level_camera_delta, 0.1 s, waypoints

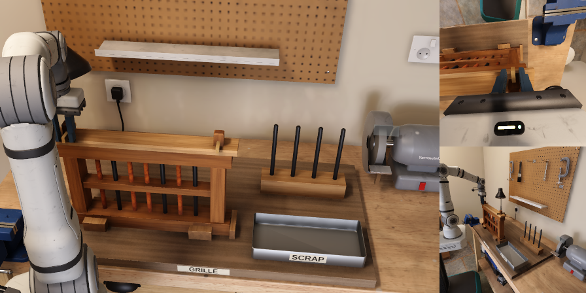R -359 683 994, 0 100 0, -100 0 9, 24. Camera 1001, 1 58 81, 100 -1 0

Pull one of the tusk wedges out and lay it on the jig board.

R500500500500500500476
